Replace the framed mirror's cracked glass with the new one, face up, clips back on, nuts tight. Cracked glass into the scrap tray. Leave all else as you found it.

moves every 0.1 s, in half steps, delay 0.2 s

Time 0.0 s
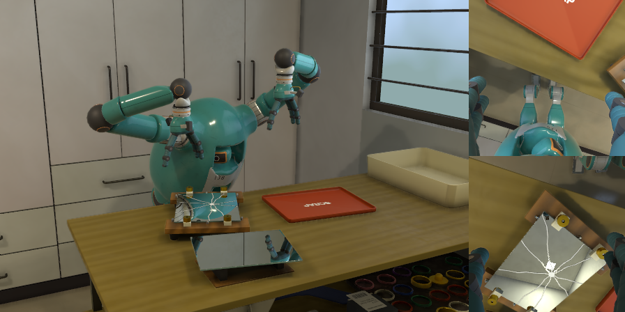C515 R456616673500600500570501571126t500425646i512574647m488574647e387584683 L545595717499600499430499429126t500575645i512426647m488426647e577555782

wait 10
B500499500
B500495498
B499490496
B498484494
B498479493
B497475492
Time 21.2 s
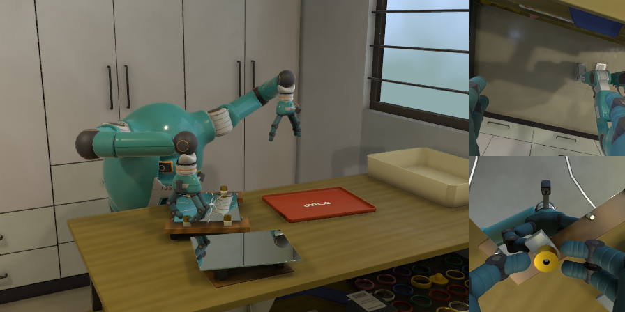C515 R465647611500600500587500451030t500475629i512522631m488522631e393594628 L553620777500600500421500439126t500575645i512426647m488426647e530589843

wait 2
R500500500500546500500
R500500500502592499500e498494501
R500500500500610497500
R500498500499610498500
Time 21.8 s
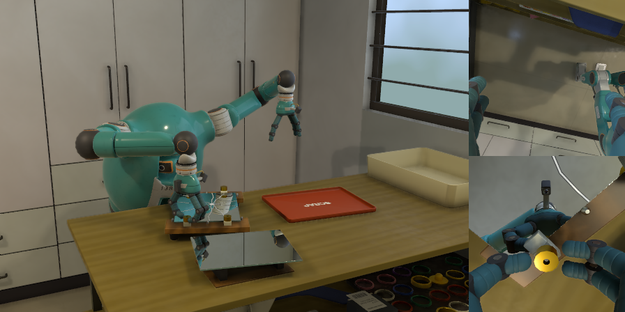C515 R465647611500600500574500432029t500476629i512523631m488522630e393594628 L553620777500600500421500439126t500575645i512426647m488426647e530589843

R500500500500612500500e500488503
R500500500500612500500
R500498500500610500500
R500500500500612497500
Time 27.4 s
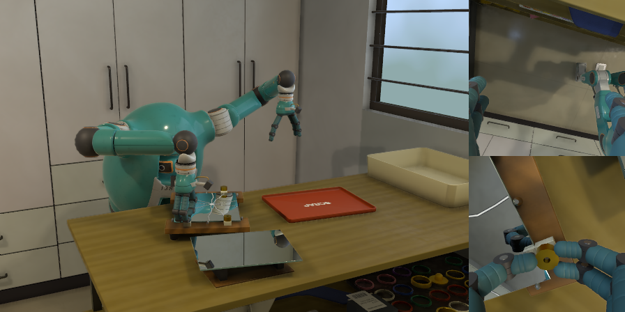C515 R465646611500600500482500402016t500482629i512515631m488514630e392592628 L553620777500600500421500439126t500575645i512426647m488426647e530589843

R500500500501388502500
R500500500500386503500
R500500500500396503500t500506497i500494497m500495498e498500501
R500500500500434500500t500502499i500498499m500498499
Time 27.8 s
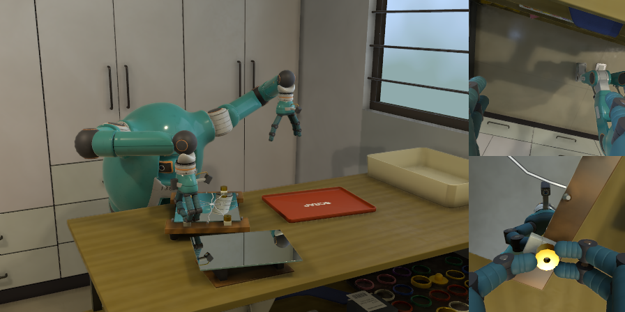C515 R465646611500600500561500420016t500482629i512515631m488514630e392593628 L553620777500600500421500439126t500575645i512426647m488426647e530589843

R500500500500476500500t500499500i500501500m500501500
Rt500498500i500502500m500502500
Rt500496500i500503500m500504500
Rt500495501i500504500m500505500
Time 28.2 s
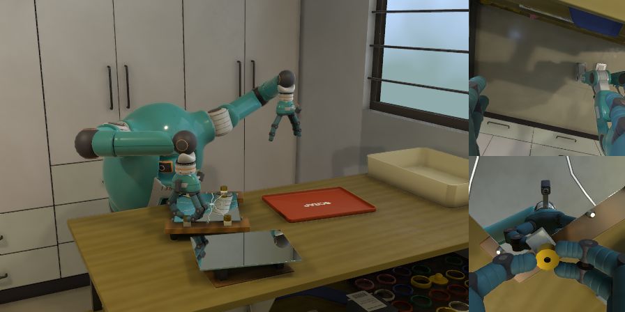C515 R465646610500600499587500451017t500481629i512516631m488515630e392593628 L553620777500600500421500439126t500575645i512426647m488426647e530589843

Rt500496500i500505500m500506500
Rt500498500
Rm500503500
hold
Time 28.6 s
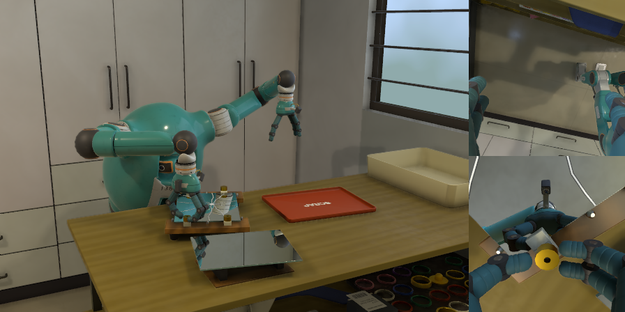C515 R465646610500600500587500451027t500476629i512521631m488520630e392593628 L553620777500600500421500439126t500575645i512426647m488426647e530589843

hold
Rt500500501
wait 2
R500500500502546499500
R500500500502592499500
R500500500500610500500
R501500502500612500500e500488503
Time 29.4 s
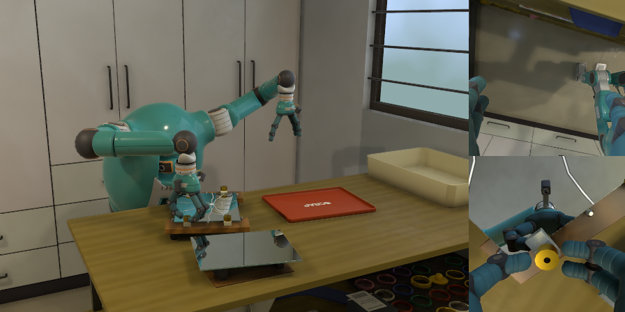C515 R465646611500600500580500440029t500476630i512522631m488522630e392593628 L553620777500600500421500439126t500575645i512426647m488426647e530589843

R500500500499610498500
R500500500499612498500
R500500500499612498500
R500500500500612497500
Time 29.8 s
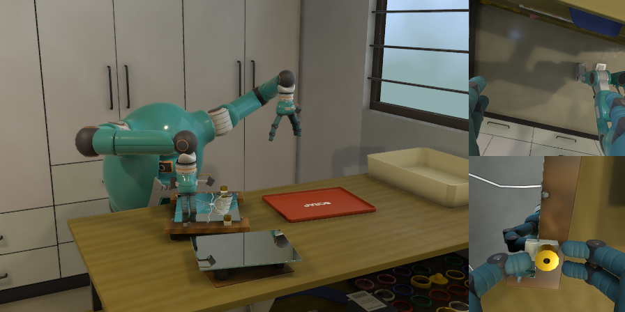C515 R465646611500600500511500401029t500476630i512522631m488522630e392592628 L553620777500600500421500439126t500575645i512426647m488426647e530589843

R500500500502614499500e500488503
R500502500500614500500
R500500500499610498500
R500500500499612498500
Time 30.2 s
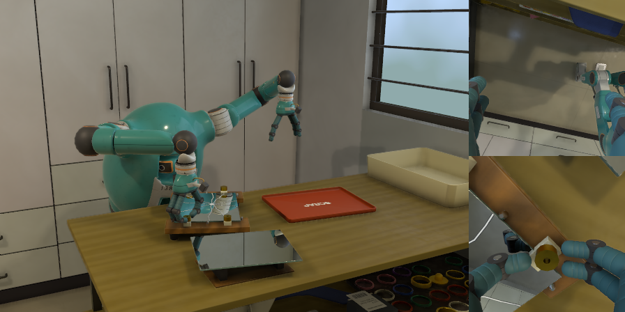C515 R465646611500600500433500426029t500476630i512522631m488522630e392591628 L553620777500600500421500439126t500575645i512426647m488426647e530589843

R499500498502612499500
R500500500502612499500
R500500500500612500500e500492503
R500500500499612498500
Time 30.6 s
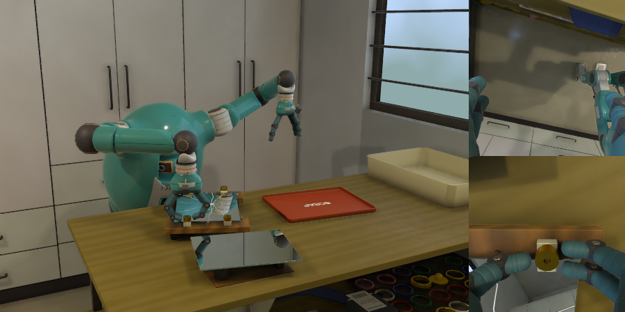C515 R465646611500600500400500499029t500476630i512522631m488522630e392590629 L553620777500600500421500439126t500575645i512426647m488426647e530589843

R500500500499612498500
R500500500502610499500e503486503
R500500500502610499500
R500498500499614498500
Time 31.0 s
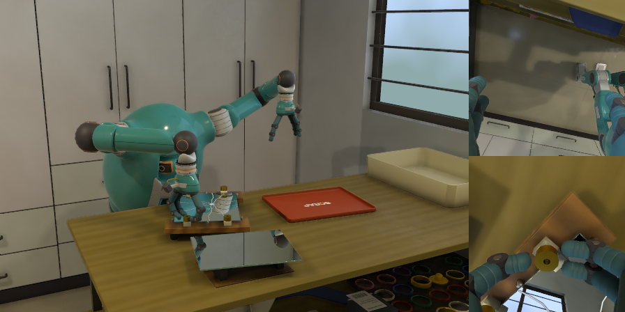C515 R465647611500600499432500573029t500476630i512522631m488522630e392588629 L553620777500600500421500439126t500575645i512426647m488426647e530589843

R501500502499614498500
R500500500500610497500
R500500500502612499500
R500500500500612500500t500505500i500495500m500496500e505488503
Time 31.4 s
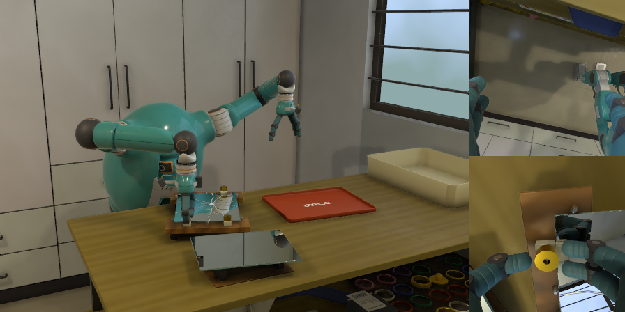C515 R465646611500600499507501600029t500476630i512522631m488522630e393586630 L553620777500600500421500439126t500575645i512426647m488426647e530589843

R500500500500612500500m500495500
R500500500500604497500t500505500i500495500
R500500500500566497500t500503500i500495500m500495500
R500500500500524500500t500498499i500498499m500498500
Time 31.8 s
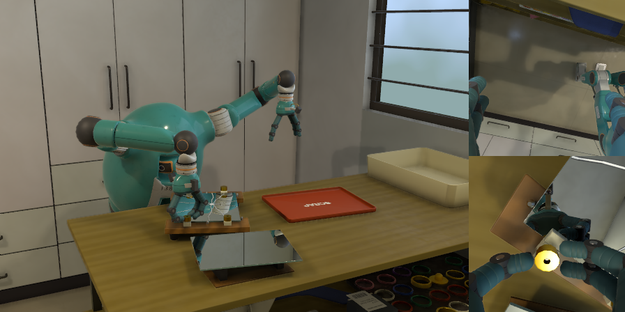C515 R465647611500600500579500562023t500479630i512519631m488520630e393584630 L553620777500600500421500439126t500575645i512426647m488426647e530589843

Rt500502497i500497498m500498498
Rt500509494i500493496m500494496
R500500500500492500500i500493496
R500500500500454500500t500507497i500494498m500495499
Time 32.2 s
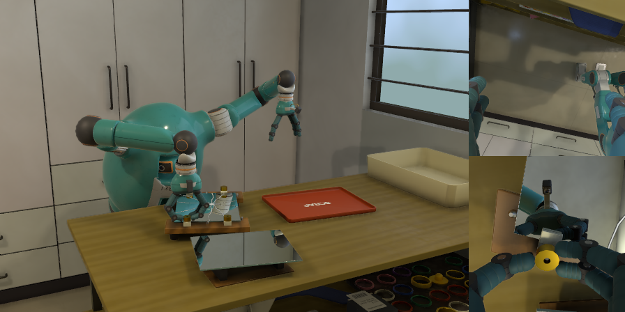C515 R465647611500600500593500536019t500480629i512516630m488516630e393584630 L553620777500600500421500439126t500575645i512426647m488426647e530589843

R500500500501412502500t500508497i500492497m500494498
R500500500500392503500t500509496m500493498e500502500
R500500500498390501500t500510495i500490496m500492497
R498500501498388501500t500511494i500490495m500492496
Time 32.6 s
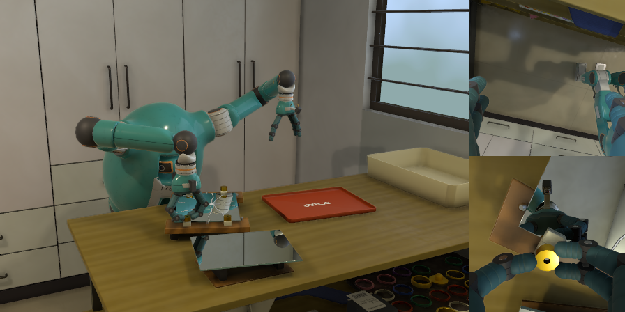C515 R465646611500600500576500565016t500482629i512515630m488515629e393585630 L553620777500600500421500439126t500575645i512426647m488426647e530589843

R498502501500386503500t500510496i500490496m500493497
R500502500500388503500t500511495i500490495m500492497
R500500500498388501500
R500502500498386501500t500511494m500492496
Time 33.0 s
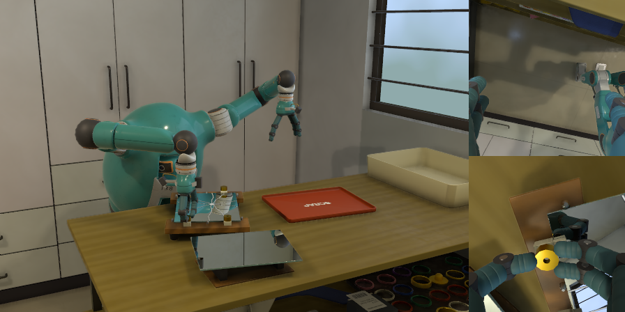C515 R465646611500600500504500600016t500482629i512515630m488514629e393586629 L553620777500600500421500439126t500575645i512426647m488426647e530589843

R500502500498388501500e497502500
R500502500498388501500t500510495m500493497
R500502500500388500500
R500502500501388502500t500509495i500491495
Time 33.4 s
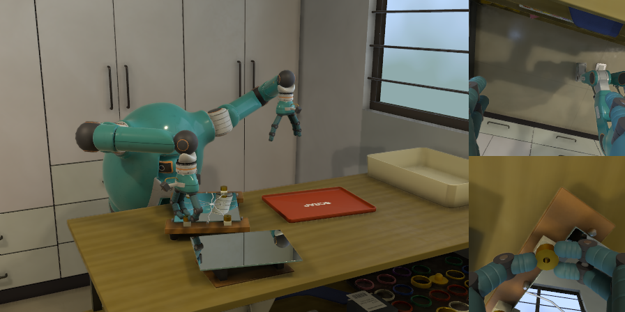C515 R465646611500600500429500570016t500482629i512515631m488514629e393588629 L553620777500600500421500439126t500575645i512426647m488426647e530589843

R500502500498388501500
R500502500498388501500m500494497e497502500
R500502500500388500500
R502502499501388502500
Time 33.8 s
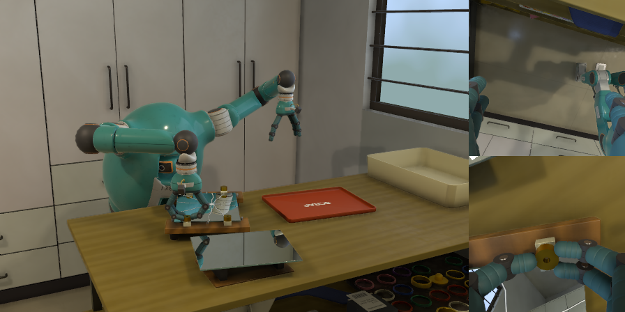C515 R465646611500600500400500495016t500482629i512515631m488514629e393590629 L553620777500600500421500439126t500575645i512426647m488426647e530589843

R502502499500388500500t500508497i500491496m500494498
R502502499500390500500t500509495m500493497
R501502502500388500500i500491495e497502500
R501502502501386502500t500509496
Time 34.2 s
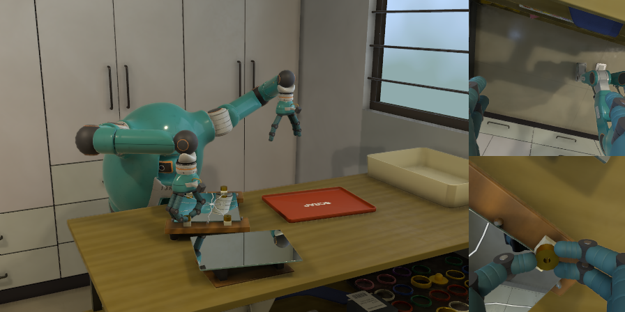C515 R465646611500600499436499423016t500482629i512515631m488514630e392591628 L553620777500600500421500439126t500575645i512426647m488426647e530589843

R501502502501386502500
R501502502501386502500
R501502502501388502500
R501502502501388502500
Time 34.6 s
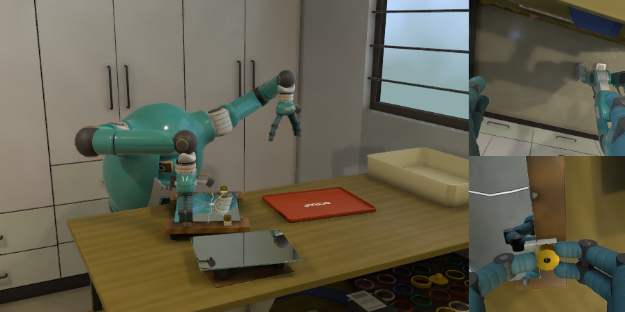C515 R465646611500600499513499401016t500482629i512515631m488514630e392592628 L553620777500600500421500439126t500575645i512426647m488426647e530589843

R501502502501396502500t500507497i500493497m500495498e500502500
R501502502501434502500t500502499i500497499m500498499
R501502502501474502500t500499500i500501500m500501500
Rt500498500i500502500m500502500
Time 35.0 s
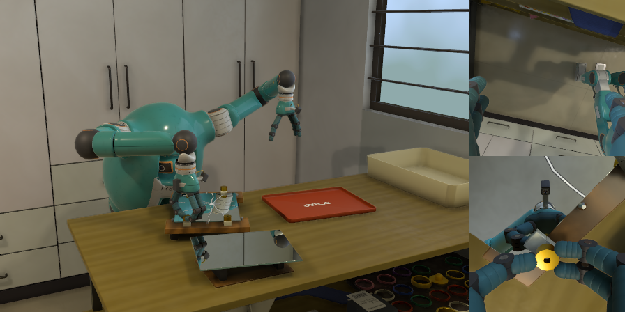C515 R465646611500600500581499441016t500482629i512515631m488514630e392593628 L553620777500600500421500439126t500575645i512426647m488426647e530589843

Rt500497500i500504500m500504500
R501500502t500496500i500505500m500505500
Rt500495500i500506500m500506501
Rt500498500i500504500
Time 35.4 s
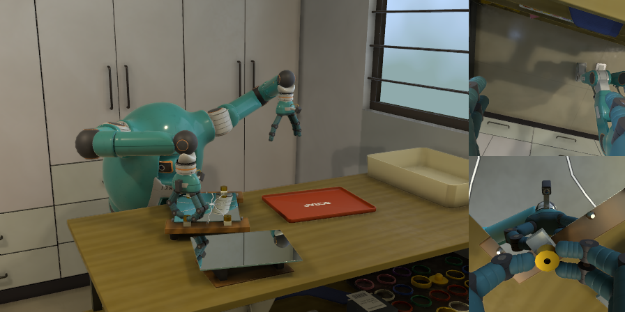C515 R465646611500600500587500451020t500480629i512517631m488516630e393593628 L553620777500600500421500439126t500575645i512426647m488426647e530589843

hold
R500500500
Rm500501500
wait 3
R500500500499546498500
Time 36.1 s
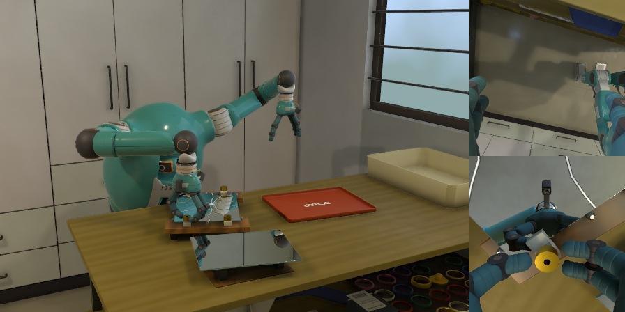C515 R465646611500600500587500451029t500476629i512523631m488522631e393593628 L553620777500600500421500439126t500575645i512426647m488426647e530589843

R500500500499592498500
R500500500500610497500
R500500500502612499500e501492502
R499500498500612500500
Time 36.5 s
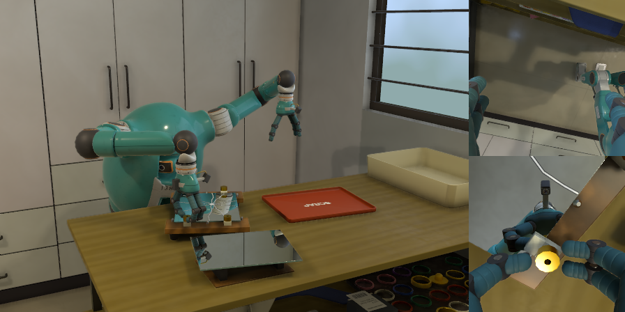C515 R465646611500600500558500419029t500476629i512523631m488522631e392593628 L553620777500600500421500439126t500575645i512426647m488426647e530589843

R499498498499612498500
R500498500499612498500e501490502
R500500500499612498500
R500500500500612500500
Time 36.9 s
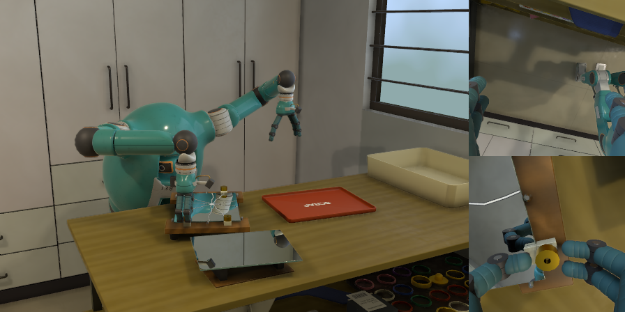C515 R465646611500600500480500402029t500476629i512523631m488522631e392592628 L553620777500600500421500439126t500575645i512426647m488426647e530589843

R500500500502612499500
R500500500500614497500e501490502
R500500500499612498500
R500500500499612498500
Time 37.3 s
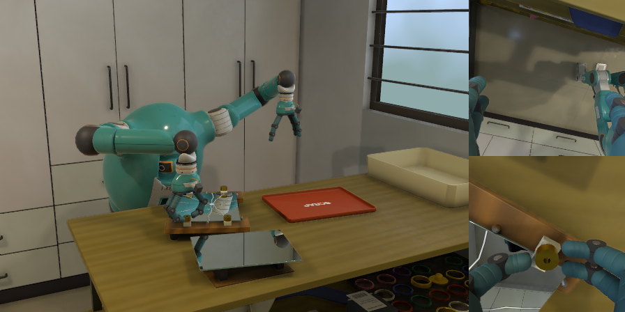C515 R465646611500600500414500449029t500476629i512523631m488522631e393591628 L553620777500600500421500439126t500575645i512426647m488426647e530589843

R500502500500612500500
R499500498502612499500
R500498500500614497500e500486503
R500500500499614498500
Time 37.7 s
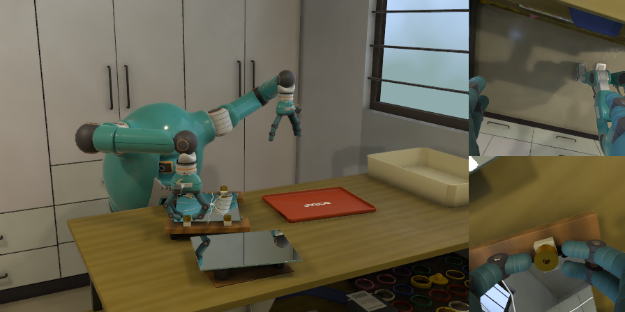C515 R465646611500600500404500529029t500476629i512523631m488522631e393589629 L553620777500600500421500439126t500575645i512426647m488426647e530589843

R500500500500612500500
R499500498500612500500
R500500497499612498500
R500500500500610497500e500488503
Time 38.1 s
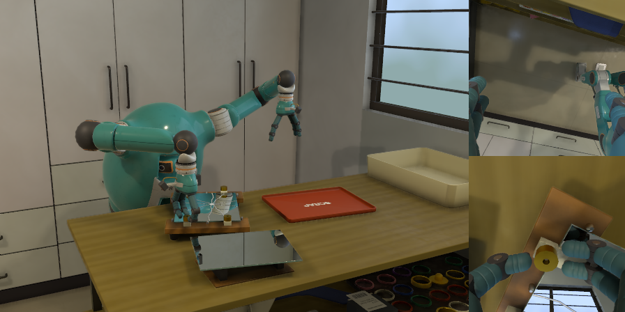C515 R465646611500600500457500590029t500476629i512523631m488522631e393587629 L553620777500600500421500439126t500575645i512426647m488426647e530589843

R500500500502610499500
R500498500502612499500
R500500500500614500500t500504500i500496500m500496500
R500500500499614498500t500505500i500495500m500495500
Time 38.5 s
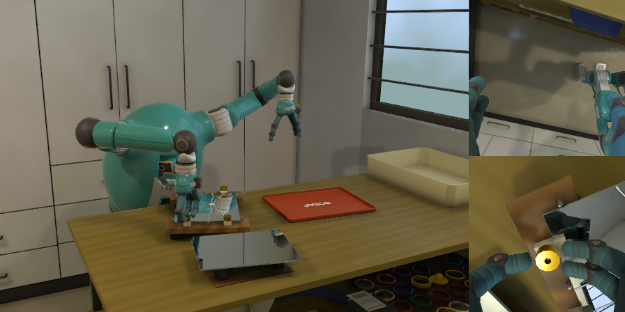C515 R465646611500600500537500593029t500476629i512523631m488522631e393585630 L553620777500600500421500439126t500575645i512426647m488426647e530589843

R500500500499604498500i500495500m500495500
R500500500500566500500t500503500i500495500m500495500
R500500500t500502500i500495500m500495500
Rt500498500i500499500m500499500e500492503
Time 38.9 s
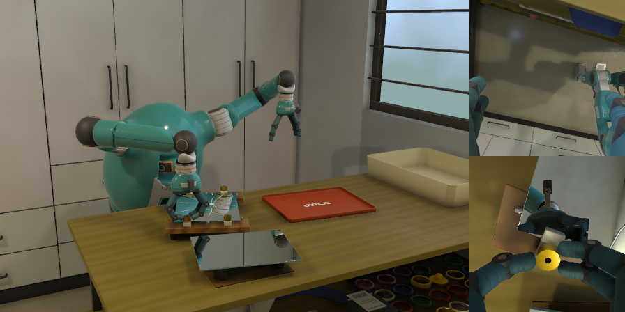C515 R465646611500600500592500540020t500481629i512518631m488518631e393585630 L553620777500600500421500439126t500575645i512426647m488426647e530589843

Rt500503498i500496498m500497498
Rt500508495i500493496m500494496
R500500500500492500500t500510494i500491495m500492495
R500500500500454500500t500508495m500493496
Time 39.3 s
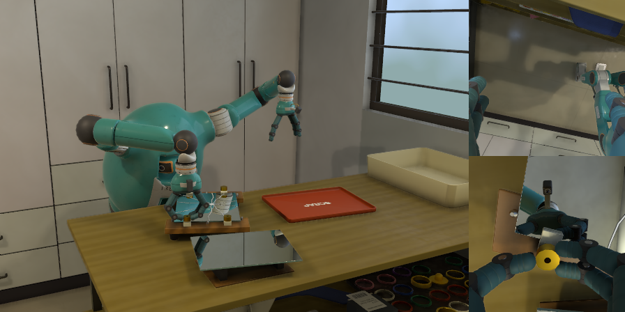C515 R465646611500600500593500536017t500481629i512516631m488515630e393583630 L553620777500600500421500439126t500575645i512426647m488426647e530589843

R500500500500412500500t500509496i500491496m500492497
R500498500500394500500t500508497
R500498500500388503500
R497500500500388503500t500509495i500490495m500491496
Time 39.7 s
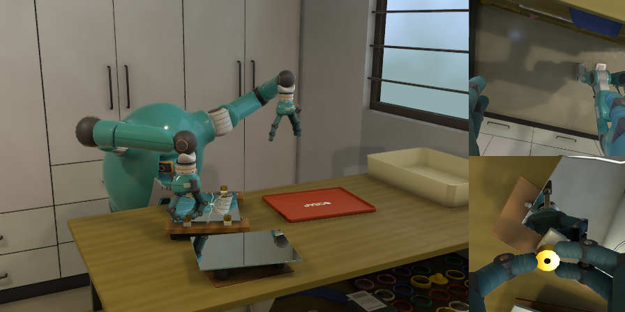C515 R465646611500600500569500572016t500482628i512516630m488515630e393585630 L553620777500600500421500439126t500575645i512426647m488426647e530589843

R497500500500388503500e502504499
R497500500498388501500
R499500498498388501500
R499500498501388502500
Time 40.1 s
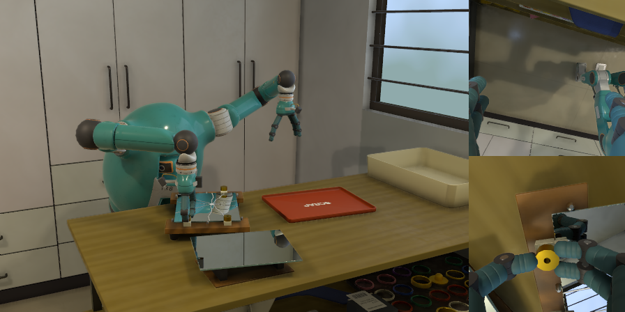C515 R465646611500600500494500600016t500482629i512515631m488515630e393587629 L553620777500600500421500439126t500575645i512426647m488426647e530589843

R497500500501390502500t500508496i500492496m500492497
R497500500498388501500e497500500
R499500498498386501500m500493497
R499500498500388500500
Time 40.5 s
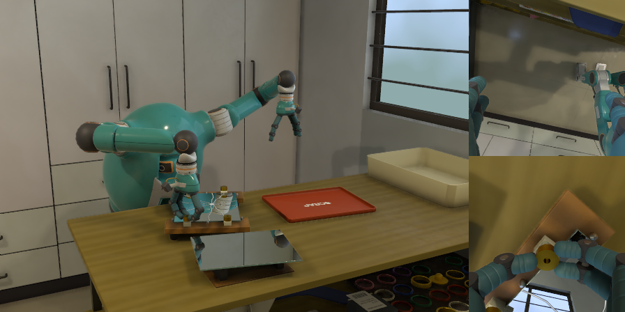C515 R465646611500600501423499563015t500482629i512515631m488514630e393589629 L553620777500600500421500439126t500575645i512426647m488426647e530589843

R499500498500390500500
R499500498500388500500t500507497
R499500498500386500500i500493496
R499500498500388500500m500494497e497502500
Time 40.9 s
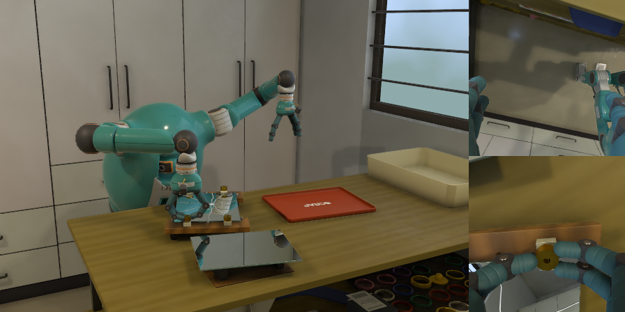C515 R465646611500600500401500486015t500482629i512515631m488514630e393590629 L553620777500600500421500439126t500575645i512426647m488426647e530589843

R499500498498388501500
R499500498500388500500
R499500498500386500500
R499500498500388500500
